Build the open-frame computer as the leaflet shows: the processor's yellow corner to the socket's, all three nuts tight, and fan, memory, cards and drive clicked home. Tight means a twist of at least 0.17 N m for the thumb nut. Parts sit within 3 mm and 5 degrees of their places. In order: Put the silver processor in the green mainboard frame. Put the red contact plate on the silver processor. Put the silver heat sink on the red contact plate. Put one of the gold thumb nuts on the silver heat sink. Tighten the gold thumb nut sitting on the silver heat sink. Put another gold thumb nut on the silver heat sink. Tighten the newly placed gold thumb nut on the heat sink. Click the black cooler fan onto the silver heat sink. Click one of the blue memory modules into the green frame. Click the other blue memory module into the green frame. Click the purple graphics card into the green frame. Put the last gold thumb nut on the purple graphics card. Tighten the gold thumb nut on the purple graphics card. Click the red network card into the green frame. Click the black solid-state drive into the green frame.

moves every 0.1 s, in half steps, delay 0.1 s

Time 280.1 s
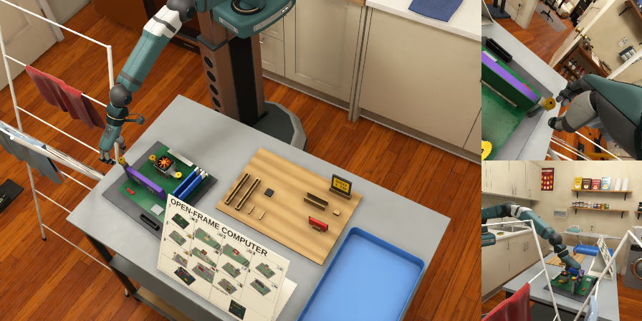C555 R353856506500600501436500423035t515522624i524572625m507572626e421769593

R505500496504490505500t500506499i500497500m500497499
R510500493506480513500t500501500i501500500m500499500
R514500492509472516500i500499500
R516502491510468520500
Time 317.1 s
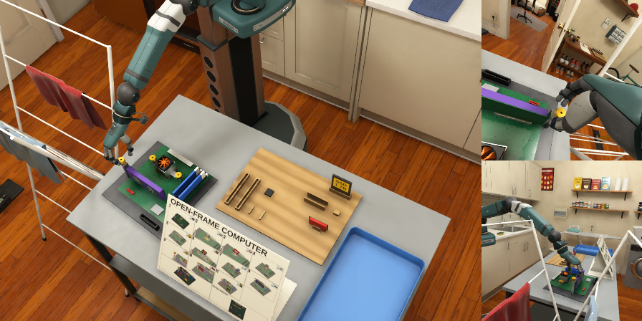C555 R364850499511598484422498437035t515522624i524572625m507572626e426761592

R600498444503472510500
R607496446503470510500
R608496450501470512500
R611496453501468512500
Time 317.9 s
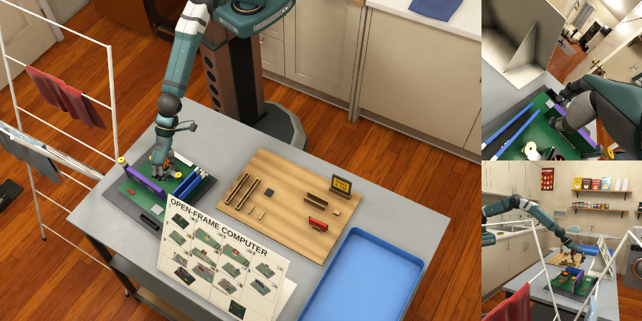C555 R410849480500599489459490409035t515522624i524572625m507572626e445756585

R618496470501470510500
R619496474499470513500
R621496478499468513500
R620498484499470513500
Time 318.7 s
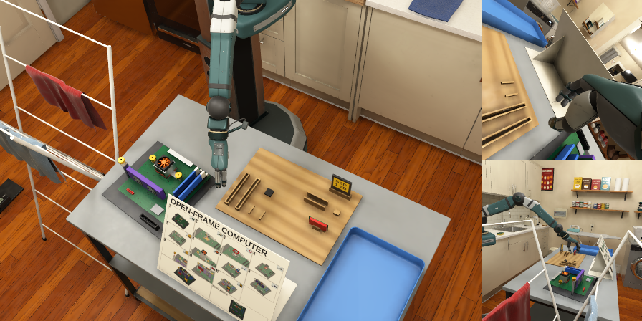C555 R454848473488598485501485401035t515522624i524572625m507572626e465751582

R621498502497470511500
R621498507497470511500
R622498511497470511500
R620498513495468512500
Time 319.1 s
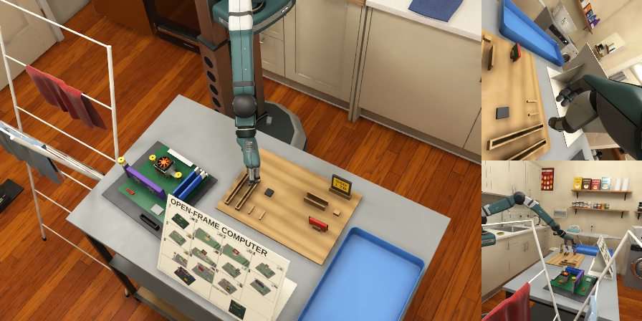C555 R478848474483597480524484404035t515522624i524572625m507572626e475749583

R620498518495468512500
R619498522495468512500
R618498526495470512500
R617498531493470512500
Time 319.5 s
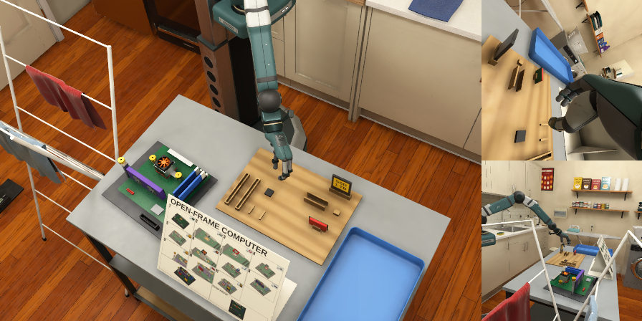C555 R501847478480594472546484413035t515522624i524572625m507572626e485747585

R616498535493470512500
R615498540493468512500
R614498542493470510500
R611498545493470510500
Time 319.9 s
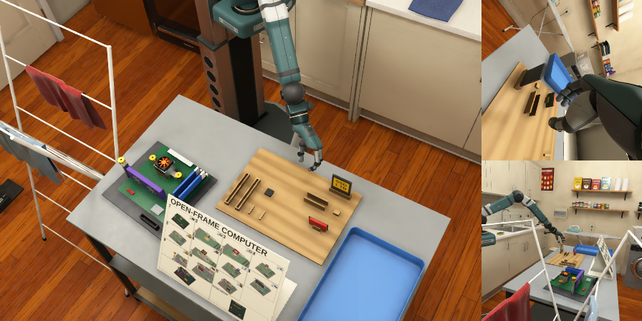C555 R527847486479590461567484428035t515522624i524572625m507572626e494745588

R610500549493470510500
R609498554491468511500
R606498559491468511500
R603498562491470511500
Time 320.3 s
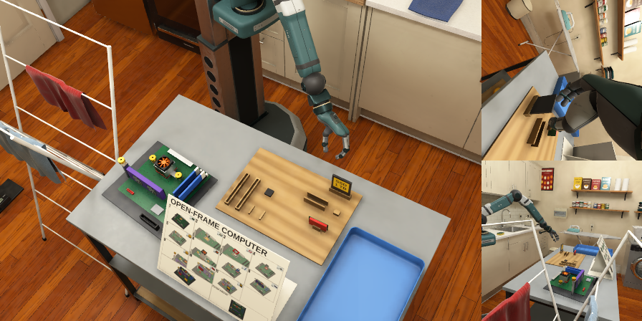C555 R546846495481586453581486443035t515522624i524572625m507572626e503743593

R602500564491470511500
R600500567488470510500
R598500572488470510500
R594498575488470510500
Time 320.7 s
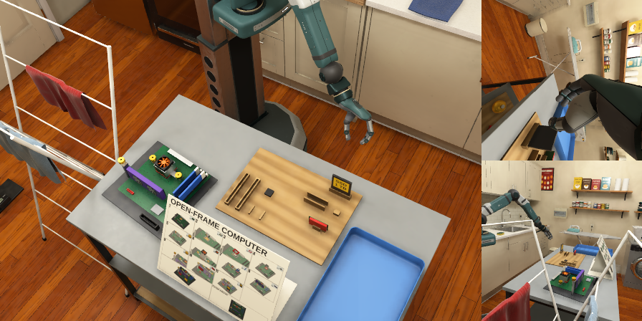C555 R568846510487580441593490465035t515522624i524572625m507572626e511742598

R591498578488470510500
R588498581488470510500
R586500583488470508500
R583500584488470508500
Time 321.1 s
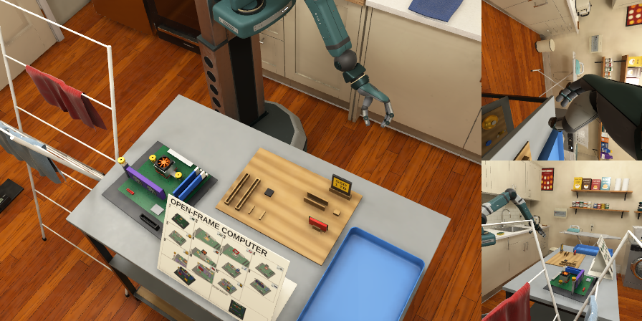C555 R584845523494575434598493484035t515522624i524572625m507572626e518741605

R576500584488472508500
R563498573489476505500
R546500558491482505500
R526500534497490503500
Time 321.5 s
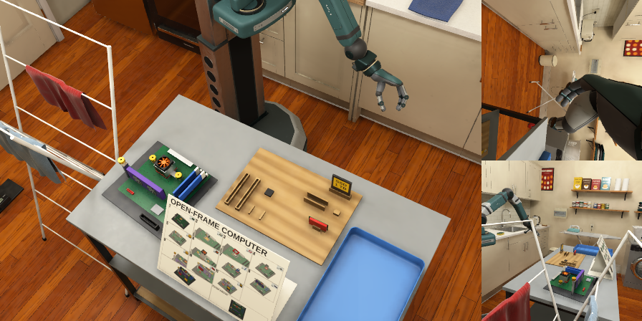C555 R598845539504569427600498503035t515522624i524572625m507572626e523740611

R512500513498496501500
hold
hold
hold
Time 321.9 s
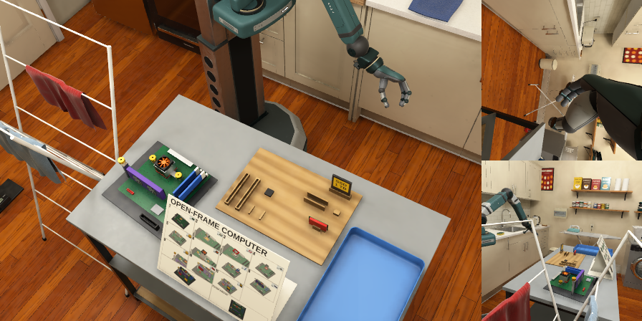C555 R598845539505568427600497504035t515522624i524572625m507572626e524740612

hold
hold
R499500498
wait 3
Rt500499501i499501501m500499499
Rt500492502i498510502m499491495
Rt501480501i496522501m498476477
Rt501472499i495528498m499476462
Rt501475497i494522496m500485462
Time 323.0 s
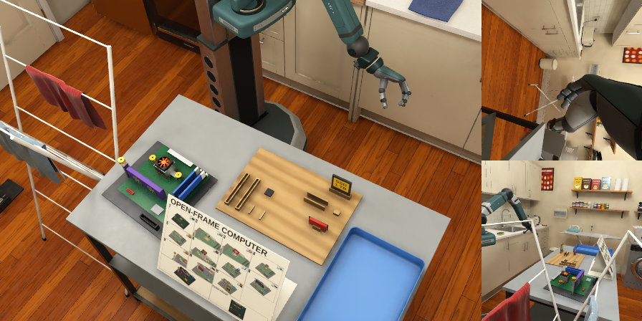C555 R598845539505568427600497504053t515503626i520594627m505548601e524740611

Ri495512497m501495477
Rm501498490
Rm501499494
hold
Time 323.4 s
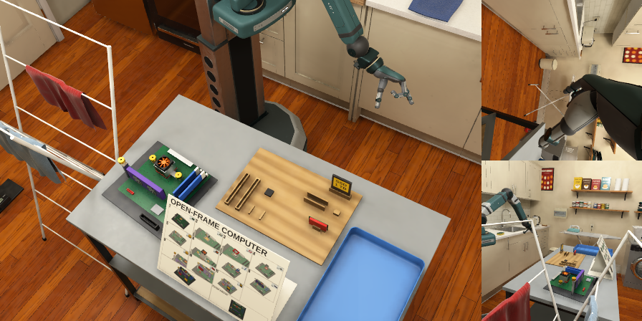C555 R598845539505568427600497504071t516489623i516606624m506543578e524740612

B500500504
B500500518
R501500502 B500500537
B500500554
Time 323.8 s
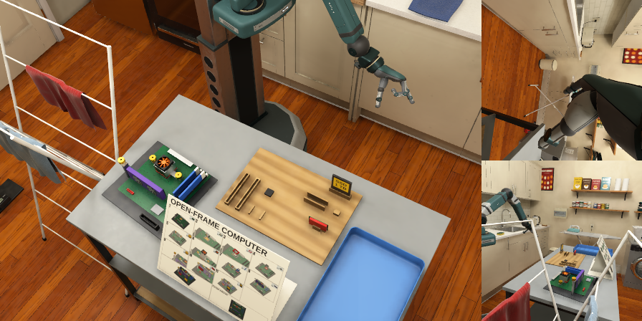C555 R604845546508568428600497508071t516488623i515606624m507543575e527740614

R501498504 B500500563
R500498502 B500500564
B500500556
B500500541
